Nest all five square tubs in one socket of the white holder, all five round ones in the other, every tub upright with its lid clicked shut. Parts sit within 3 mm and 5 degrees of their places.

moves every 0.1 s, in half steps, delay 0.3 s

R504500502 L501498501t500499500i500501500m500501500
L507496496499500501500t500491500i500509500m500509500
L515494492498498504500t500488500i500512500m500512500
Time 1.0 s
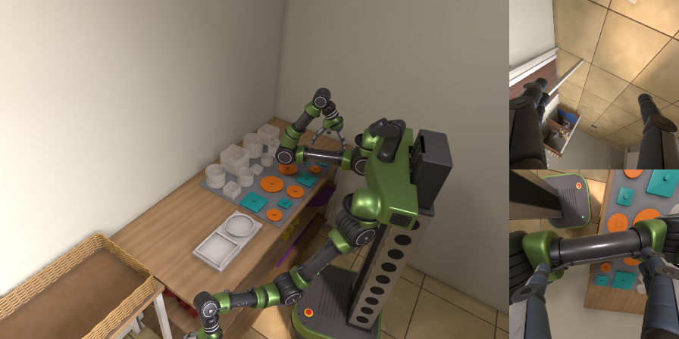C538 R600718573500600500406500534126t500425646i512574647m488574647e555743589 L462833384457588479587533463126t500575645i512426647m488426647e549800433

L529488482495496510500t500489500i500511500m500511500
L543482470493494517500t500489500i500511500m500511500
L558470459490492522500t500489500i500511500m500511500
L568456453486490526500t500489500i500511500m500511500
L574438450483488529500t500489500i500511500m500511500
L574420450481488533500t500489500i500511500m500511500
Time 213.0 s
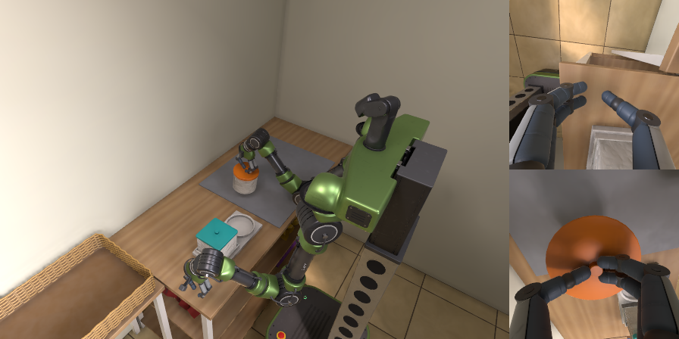C538 R503761569500600500574500433008t500487628i512513631m488512631e574764534 L461783420500600500417500556021t500520645i512482646m488482646e544779420

R487496352500482500500
R489496353500484500500
R487498357499486502500
R489500368499488502500
R490502385499490502500
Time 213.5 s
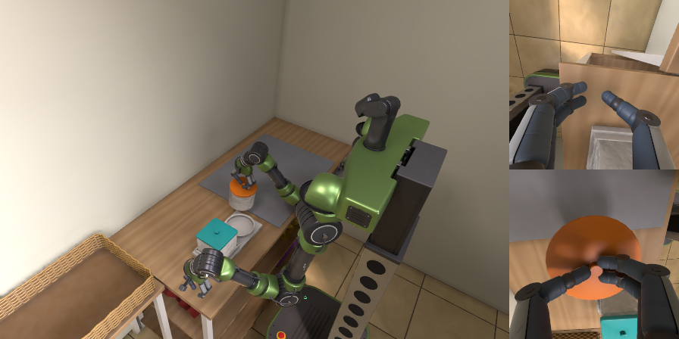C538 R500760538500600500582500443008t500487628i512513631m488512631e574766520 L461783420500600500417500556021t500520645i512482646m488482646e544779420

R495504414
R497504441498496499500
hold
R501500487
hold
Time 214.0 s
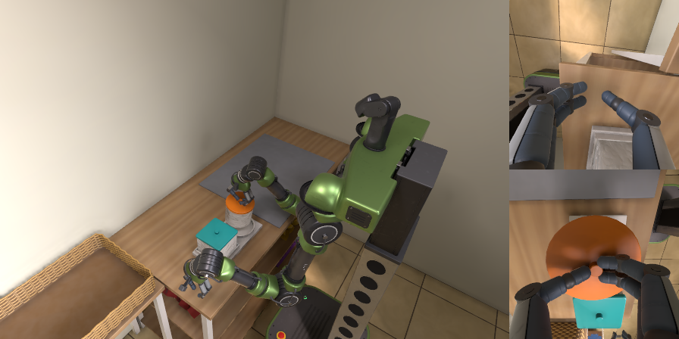C538 R497761513500600500586500449008t500487628i512513631m488512631e573766508 L461783420500600500417500556021t500520645i512482646m488482646e544779420

hold
hold
hold
hold
hold
hold
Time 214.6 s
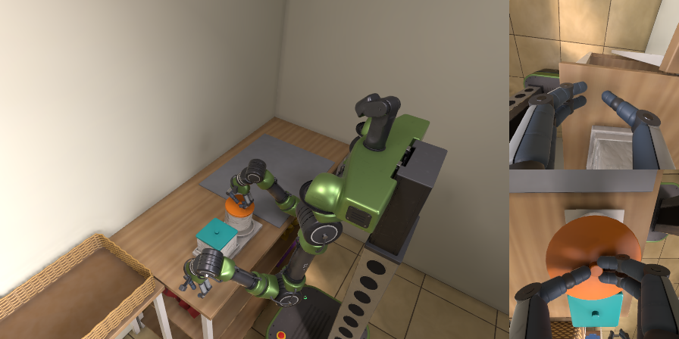C538 R497762511500600500586500449008t500487628i512513631m488512631e573766508 L461783420500600500417500556021t500520645i512482646m488482646e544779420

R503496502
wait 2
R503498502
hold
R505498503498500496500
R505500503i500493495m500493495
R503504502
R504510500497500498500
R506520502496500495500
R505528503497500493500
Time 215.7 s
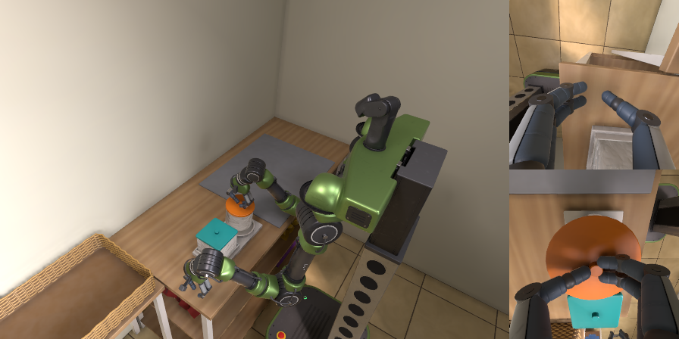C538 R498762512502600499586498449008t500487628i512512631m488512631e573766508 L461783420500600500417500556021t500520645i512482646m488482646e544779420

R505534503497500493500
R503532502
R503528502
R503520502
R504512500
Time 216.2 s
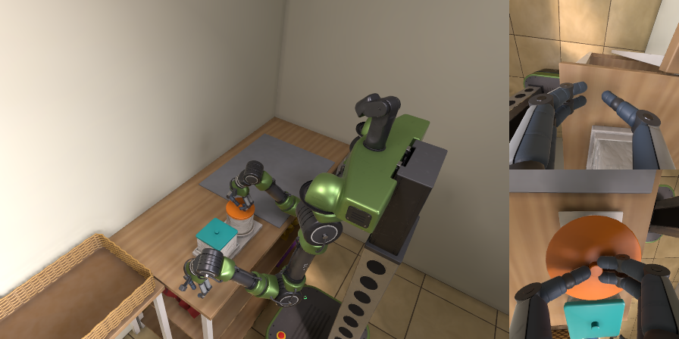C538 R498768512506600497586493450008t500487628i512512631m488512631e574767509 L461783420500600500417500556021t500520645i512482646m488482646e544779420

hold
R503500499
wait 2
R504502500t500503499i500496498m500496498
R504500500t500501500i500500501m500500501
Rt500498500i500502500m500502500
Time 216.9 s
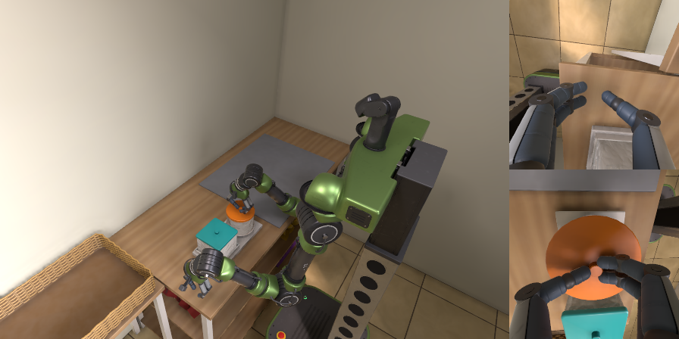C538 R498771512506600497586493450008t500487628i512512631m488512631e577768509 L461783420500600500417500556021t500520645i512482646m488482646e544779420

Rt500497500i500503500m500503500
Rt500496500i500504499m500504499
Rt500496500i500504500m500504500
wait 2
Rt500497501
hold
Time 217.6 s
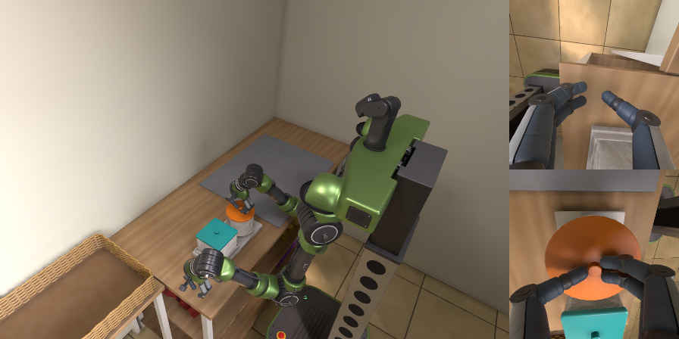C538 R498771512506600497586493450017t500483627i512517631m488517631e577768509 L461783420500600500417500556021t500520645i512482646m488482646e544779420

R502498501
R502496501
R502490501
R503482499t500499501
R506470506t500491501i500510500m500510500
R513460517500502500500t500489501i500513500m500513500
R523456538501508503500m500512499
R539460565501514503500
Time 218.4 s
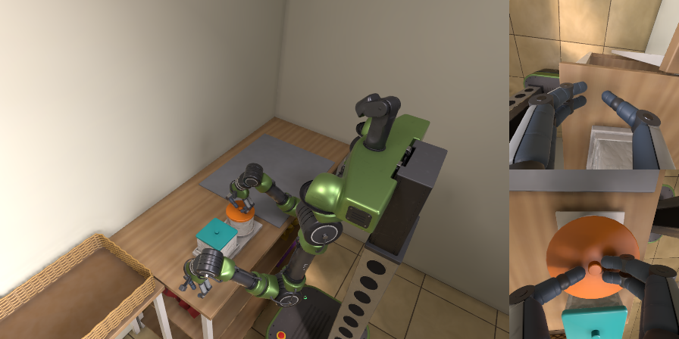C538 R498770513506600497586493450020t500480628i512517631m488517631e576768509 L461783420500600500417500556021t500520645i512482646m488482646e544779420

R555468589503522502500
R566476608505528503500t500499500
R573480620505534503500t500499500
R574482625505536503500
R574484623505534503500
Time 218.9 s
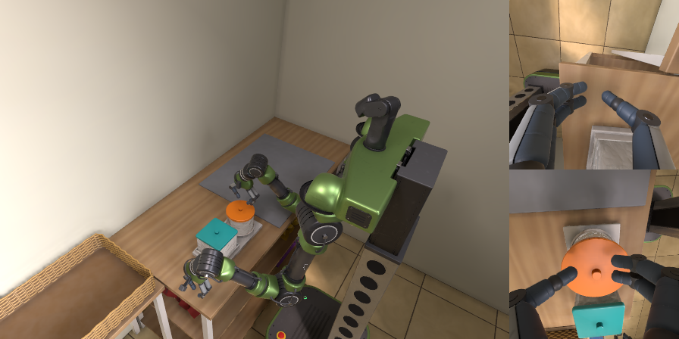C538 R503762522505600497583494444043t500469629i512530631m488530631e575767513 L461783420500600500417500556021t500520645i512482646m488482646e544779420

R567486614505530503500
R559488594505524503500
R544490568503516502500
R528492542
R515496521502504501500
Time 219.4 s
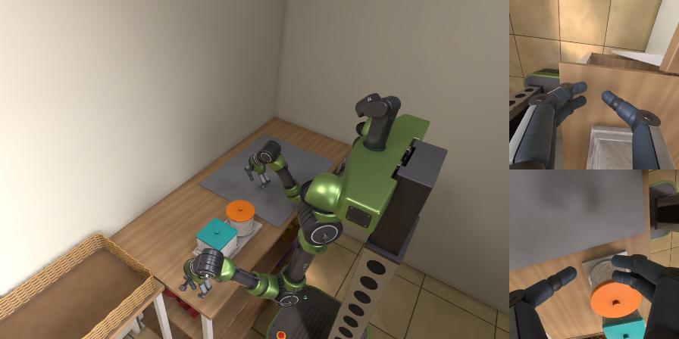C538 R517759546501600499567498426045t500469629i512530631m488531630e581770522 L461783420500600500417500556021t500520645i512482646m488482646e544779419

hold
hold
hold
hold
hold
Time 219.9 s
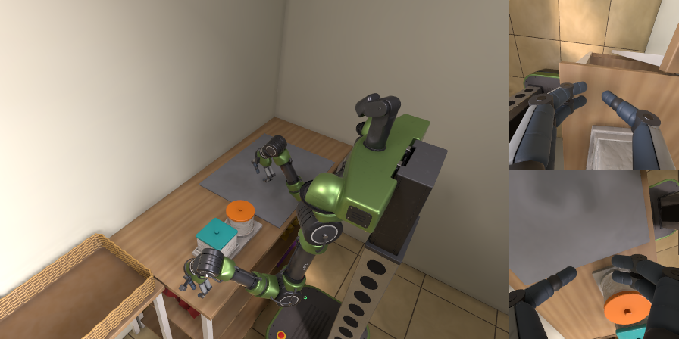C538 R523758556500600500561500421045t500469629i512530631m488531630e583770525 L461783420500600500417500556021t500520645i512482646m488482646e544779419

hold
hold
hold
hold
hold
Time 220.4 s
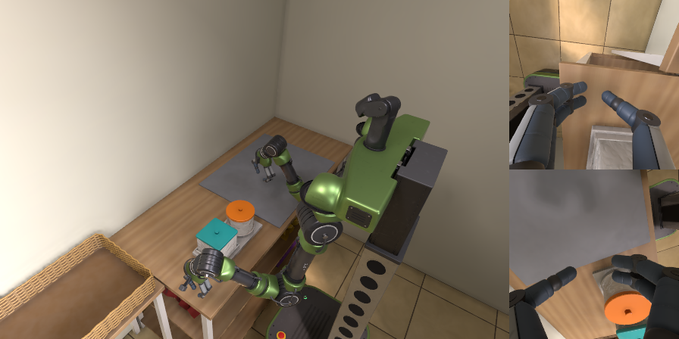C538 R523758556500600500561501421045t500469629i512530631m488531630e583771525 L461783420500600500417500556021t500520645i512482646m488482646e544779419

hold
hold
hold
hold
hold
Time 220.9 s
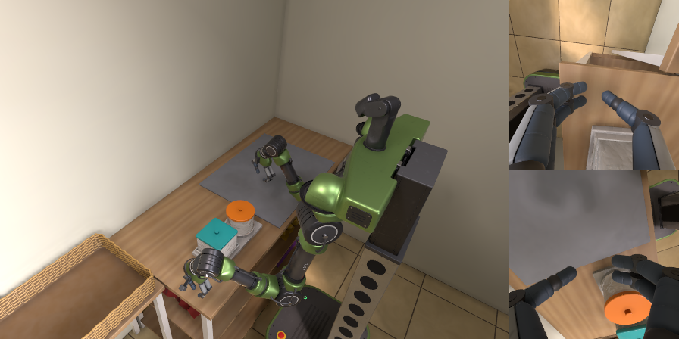C538 R523758556500600500561501421045t500469629i512530631m488531630e583771525 L461783420500600500417500556021t500520645i512482646m488482646e544779420

done
